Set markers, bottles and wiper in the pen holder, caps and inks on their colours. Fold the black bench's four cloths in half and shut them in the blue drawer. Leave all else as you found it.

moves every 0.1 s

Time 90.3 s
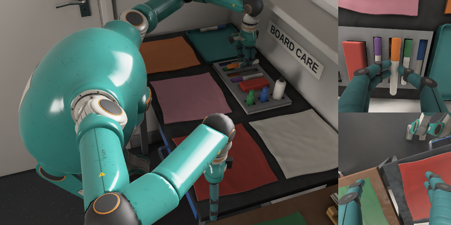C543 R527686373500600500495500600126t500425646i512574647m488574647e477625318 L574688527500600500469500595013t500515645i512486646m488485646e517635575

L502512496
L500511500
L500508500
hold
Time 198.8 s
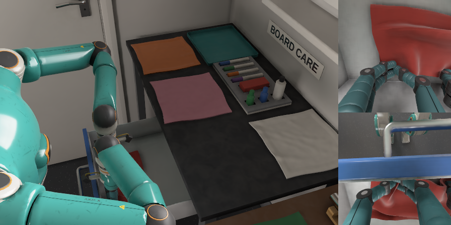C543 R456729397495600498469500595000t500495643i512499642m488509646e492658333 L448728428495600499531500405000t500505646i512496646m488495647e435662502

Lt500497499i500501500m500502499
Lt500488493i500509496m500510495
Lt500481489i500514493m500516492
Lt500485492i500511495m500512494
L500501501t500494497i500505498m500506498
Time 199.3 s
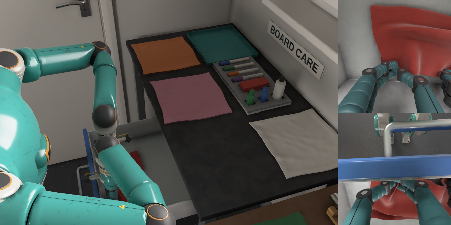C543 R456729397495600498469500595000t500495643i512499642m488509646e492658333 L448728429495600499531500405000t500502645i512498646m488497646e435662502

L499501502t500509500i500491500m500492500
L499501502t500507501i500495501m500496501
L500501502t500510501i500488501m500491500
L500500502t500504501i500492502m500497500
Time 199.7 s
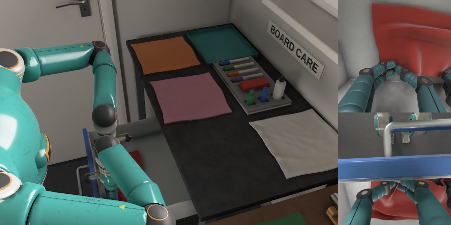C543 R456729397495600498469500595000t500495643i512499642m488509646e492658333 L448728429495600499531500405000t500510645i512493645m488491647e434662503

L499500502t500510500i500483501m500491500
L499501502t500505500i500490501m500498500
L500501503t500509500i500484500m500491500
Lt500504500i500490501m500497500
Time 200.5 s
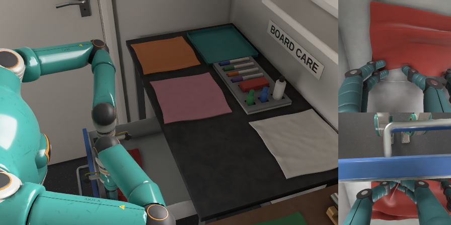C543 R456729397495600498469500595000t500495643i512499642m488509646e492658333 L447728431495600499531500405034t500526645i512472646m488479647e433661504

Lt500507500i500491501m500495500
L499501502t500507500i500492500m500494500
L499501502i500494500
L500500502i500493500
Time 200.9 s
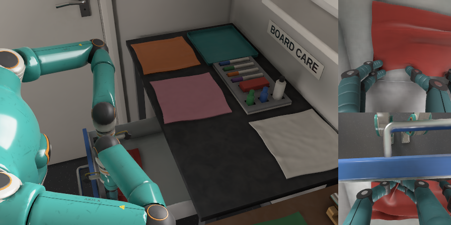C543 R456729397495600498469500595000t500495643i512499642m488509646e492658333 L447728432495600499531500405046t500532645i512466646m488473647e432661505

L500500502t500495499i500502500m500506499
Lt500485497i500511499m500512497
Lt500477494i500519497m500518495
Lt500479493i500518496m500516495
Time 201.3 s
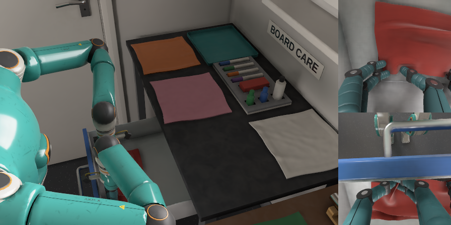C543 R456729397495600498469500595000t500495643i512499642m488509646e492658333 L447728432495600499531500405018t500516641i512477644m488486643e432661505

Lt500489497i500511498m500510498
Lt500499502i500503501m500503501
Lt500505504i500498502m500499503
L500499500500498499500t500505504m500498503
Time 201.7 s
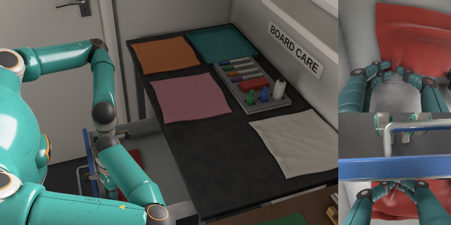C543 R456729397495600498469500595000t500495643i512499642m488509646e492658333 L447728432495600499531500405009t500513642i512483644m488490644e432661505

L499498499501495498500t500504503i500498502
L499498499502493497500t500503502
L499497499503493497500i500499501
L500497500503493497500
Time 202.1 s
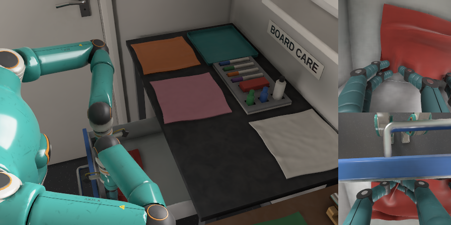C543 R456729397495600498469500595000t500495643i512499642m488509646e492658333 L447727432500600502541502409014t500516644i512481646m488489646e433661504

L499498500503493497500m500500501e504498497
L498499499502495498500t500506501i500498501m500489501
L497500499501497499500t500513501i500491501m500483501
L497501499
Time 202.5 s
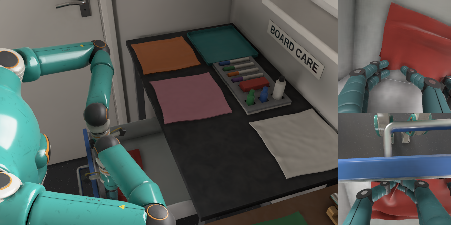C543 R456729397495600498469500595000t500495643i512499642m488509646e492658333 L446727432502600504547503412030t500524645i512477647m488479647e434661503

hold
hold
hold
hold
L500502500
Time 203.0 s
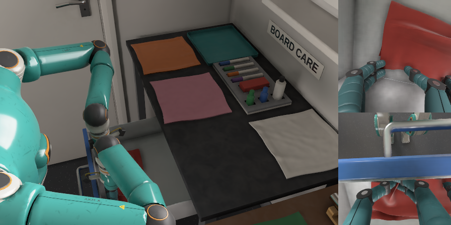C543 R456729397495600498469500595000t500495643i512499642m488509646e492658333 L446727431502600504547503412040t500529646i512472647m488472647e434661503

L501503500
L501503499
L500503499
L500503499
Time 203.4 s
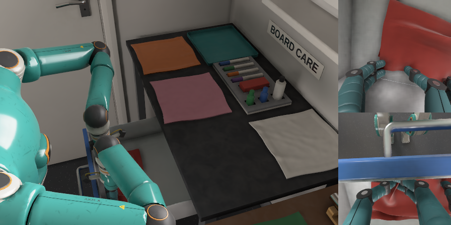C543 R456729397495600498469500595000t500495643i512499642m488509646e492658333 L446728431502600504547503412040t500529645i512472647m488472647e434662503

L500503500
hold
L500502500
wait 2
L501501500i500501500m500501500
L501501499t500495499i500505499m500505499
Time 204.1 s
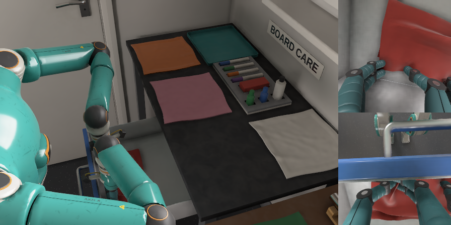C543 R456729397495600498469500595000t500495643i512499642m488509646e492658333 L446728431502600504547502412039t500528645i512472647m488472647e434663503

L501502499t500487496i500512497m500511497
L501502499t500479493i500518495m500517495
L501501499t500479492i500517494m500517494
L501500499500500500500t500484494i500514496m500514496
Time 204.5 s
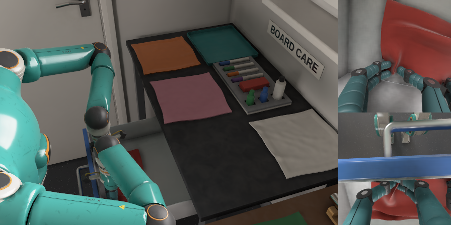C543 R456729397495600498469500595000t500495643i512499642m488509646e492658333 L446729430502600504547503412006t500510639i512488643m488487643e434663502

L501500498t500492498
Lt500497501i500504501m500504501
L500500499499500500500m500502501
L501500499
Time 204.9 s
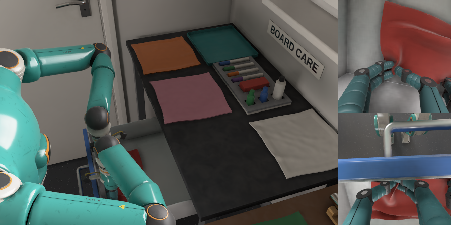C543 R456729397495600498469500595000t500495643i512499642m488509646e492658333 L447729430502600503547502412001t500508641i512490644m488491643e435663502

L501500499t500497500m500503500
L501500498i500504499m500504500
Lt500496499i500505499m500505499
L501500499t500493498i500508498m500507498
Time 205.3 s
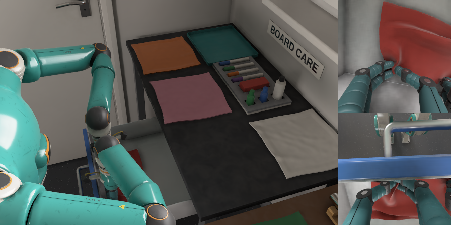C543 R456729397495600498469500595000t500495643i512499642m488509646e492658333 L447729429502600503547502412000t500508642i512490645m488491645e435663501

L501500499499500501500t500489495i500510496m500510496
L501500498t500487494i500512495m500511495
Lt500485493i500514494m500512495
L501501499m500512495
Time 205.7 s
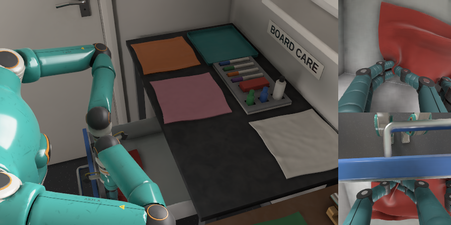C543 R456729397495600498469500595000t500495643i512499642m488509646e492658333 L447729429501600502547501412000t500507642i512491645m488492644e435663501

L501501499m500513495
L501501498499500500500t500485492i500515494m500513494
hold
Lm500513494
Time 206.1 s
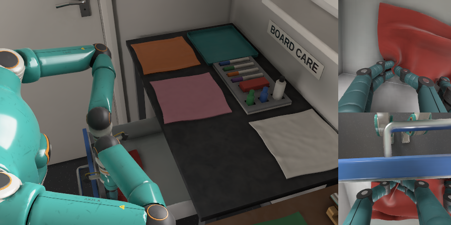C543 R456729397495600498469500595000t500495643i512499642m488509646e492658333 L448729428501600501547500412000t500506643i512491645m488493645e435663501

Lt500484492i500515493
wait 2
R501498500 L500498500
R502495500 L501495501t500484491i500516493m500514493
R502492501 L502492501
R503490501 L503490501
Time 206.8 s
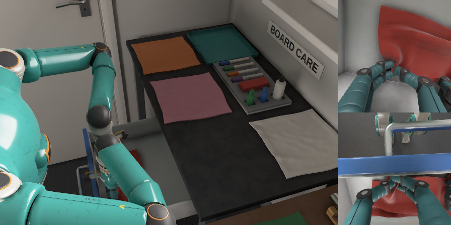C543 R456727397495600498469500595000t500495643i512499642m488509646e493657333 L448727428501600501547500412000t500506643i512491646m488493645e435662501

R504490501 L503490501
R504490501 L503490501
R504490501 L503490501
R504491501 L504490501
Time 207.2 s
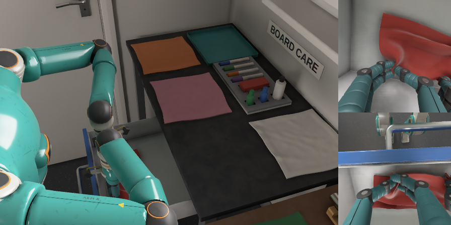C543 R458722398495600498469500595000t500495643i512499642m488509646e493654332 L449722429501600501547500412000t500506643i512491646m488493645e436659502

R505491501e501490501 L504490501
R506491502 L505491501500501500500
R506491502 L505491501
R506491502500500499500 L506491502500501500500
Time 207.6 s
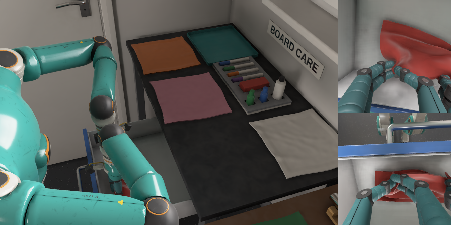C543 R460718398495600499470500595000t500495643i512499642m488509646e494650332 L451718429501600501546500411000t500506643i512491646m488493645e436656502

R506492502 L506492502500502500500
R506492502500500499500 L506492502
R507492502 L506492502500502501500
R507492502501500499500 L506492502
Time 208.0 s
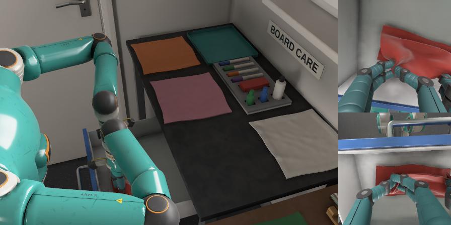C543 R463714399497600499470500595000t500495643i512499642m488509646e494647332 L454714430501600501544501410000t500506643i512491646m488493645e437654503

R507493502 L507493502500501500500
R507493502500500499500 L506493502499501500500
R507492502 L506492502499502500500
R507492502500500499500 L506492502500502500500e501491501
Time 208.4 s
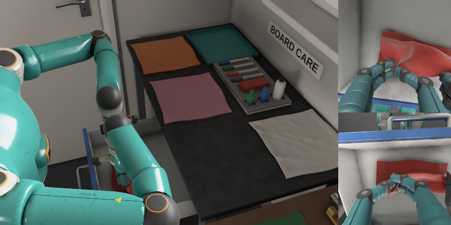C543 R466711400498600499470500595000t500495643i512499642m488509646e494645331 L457711431501600500542500409000t500506643i512491646m488493645e436652503

R507492502 L507492502
R507492502500500499500 L507492502500501500500
R506493502 L505493501500502500500
R505494502500500499500 L505494501
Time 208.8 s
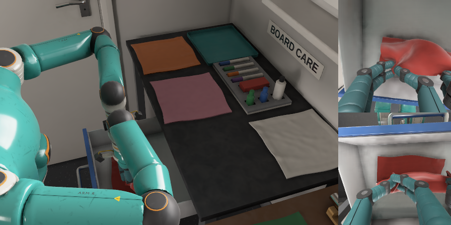C543 R469707401499600500470500595000t500495643i512499642m488509646e494643331 L460707432501600500540500408000t500506643i512491646m488493645e437648503

R504496501 L504495501
R503497501 L503496501500501501500
hold
hold
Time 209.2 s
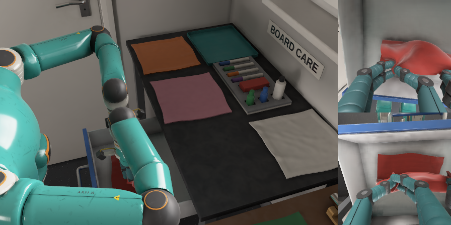C543 R471706402500600500470500595000t500495643i512499642m488509646e494642331 L461706432500600500539500408000t500506643i512491646m488493645e437647503

hold
hold
R502499500 L502499500
R503497501500499500500 L504498501
R504496502 L506497502
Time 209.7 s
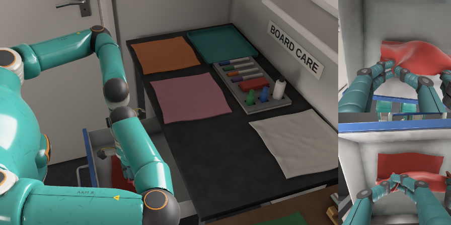C543 R471705402500600500469500595000t500495643i512499642m488509646e494641331 L462705433500600500539500408000t500506643i512491646m488493645e437647503

R505495502 L507496502500499500500
R506495501500499500500 L507495502
R505496501 L507496502
R505496501 L507496502
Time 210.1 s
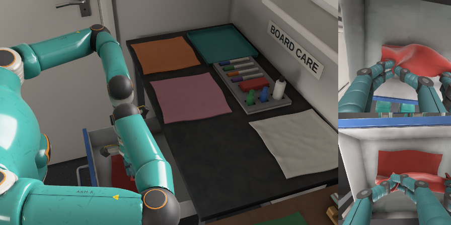C543 R474703403500600500468500595000t500495643i512499642m488509646e494640331 L465703434500600500539500408000t500506643i512491646m488493645e437646503

R505495502500499500500 L507495502
R506495502i500494497 L507495502500499499500
R505495502 L507496503
R505495502 L507497503
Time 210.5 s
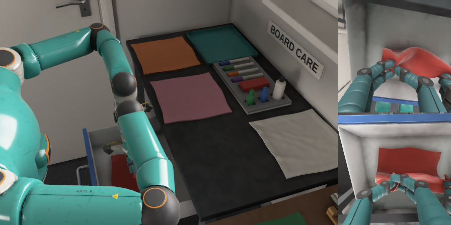C543 R476701403500600500467500594000t500495643i512499642m488509646e494639331 L468701435500600500540500409000t500506643i512491646m488493645e437645503

R504496501500499500500 L506497502
R503497501 L504497501
R502498501 L503498500
hold
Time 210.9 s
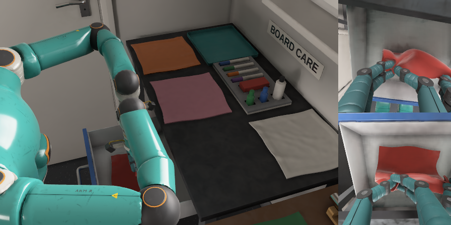C543 R477699404500600500466500594000t500495643i512499642m488509646e494638331 L470700435500600500540500409000t500506643i512491646m488493645e438644503

hold
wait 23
R502502500 L502501501
R504503500500501500500 L504503502
R505505501500503500500 L506504502
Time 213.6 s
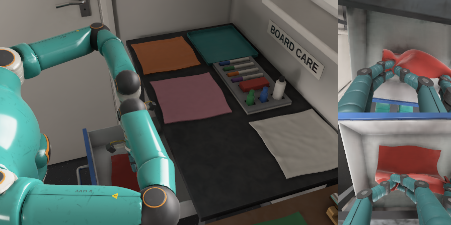C543 R478700404500600500467500594000t500495643i512499642m488509646e494639331 L471701436500600500540500408000t500506643i512491646m488493645e438645503

R506506502500503500500 L508505502
R506507501500503500500 L508506502
R505507501500503500500 L506506501
R501507500500503500500 L503506500
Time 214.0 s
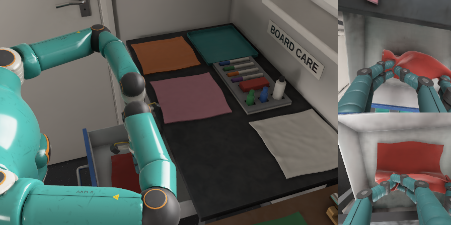C543 R481703404500600500471500596000t500495643i512499642m488509646e494641331 L474703436500600500540500408000t500506643i512491646m488493645e438646502

R497507499 L498506499
R494506497 L494506498
R492505497 L492505497
R491504497e500498499 L492504497
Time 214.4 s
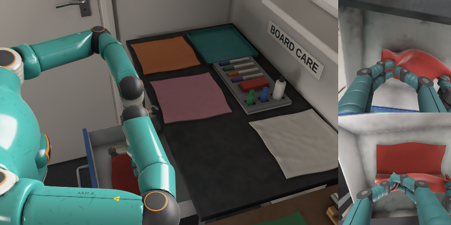C543 R478706404500600500473500596000t500495643i512499642m488509646e494642331 L472706435500600500540500408000t500506643i512491646m488493645e438648502

R491504497 L492504497
R492503497 L491504498
R492504497 L491505498
R492505497 L492505498
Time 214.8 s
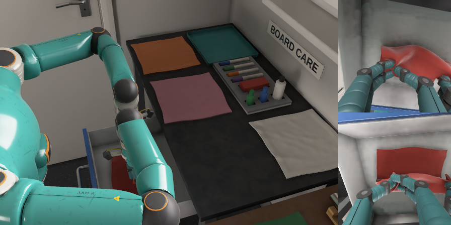C543 R475708402500600500472500596000t500495643i512499642m488509646e494642331 L468708434500600500540500408000t500506643i512491646m488493645e437649503

R492505497 L493505497
R492506498 L493505497
R492506498 L492506498
R493506498 L492506498
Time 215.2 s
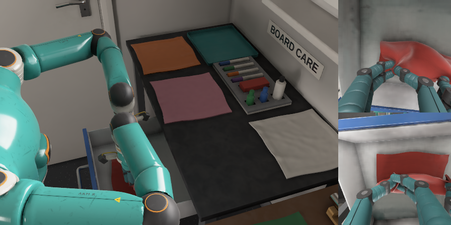C543 R471710401500600500472500596000t500495643i512499642m488509646e494644331 L465710433501600500540500408000t500506643i512491646m488493645e437650503

R493506498 L493506498
R493506498 L494506498
R493506498 L493506498
R493506497 L492507498
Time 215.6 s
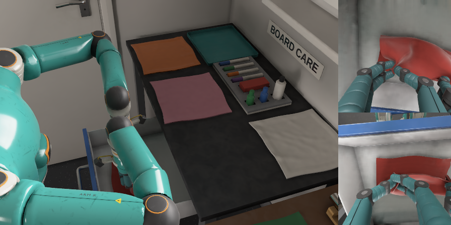C543 R468713400500600500472500596000t500495643i512499642m488509646e494646331 L462713432500600500540500408000t500506643i512491646m488493645e437652503

R493506497 L493507498
R493507498 L494507498
R494507499 L494507498
R494508499 L494507498
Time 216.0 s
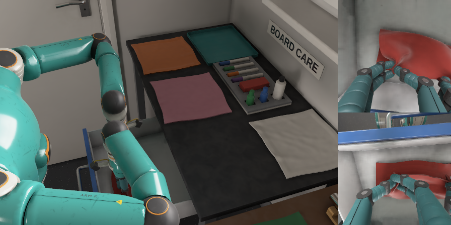C543 R465716399500600500472500596000t500495643i512499642m488509646e494648331 L459716431500600500540500408000t500506643i512491646m488493645e436654503

R495508498500501501500 L495508498e500502500
R496508498 L496509498500499500500
R497509499 L496508499
R496509499500500501500 L496508499
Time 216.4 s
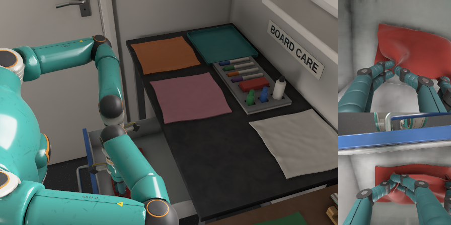C543 R463720398499600500473500596000t500495643i512499642m488509646e493651331 L457720430501600500541500409000t500506643i512491646m488493645e436656502

R497509499 L497509499
R497509499500501501500 L497509499
R497509500 L497509499501499499500
R497508500 L497508499
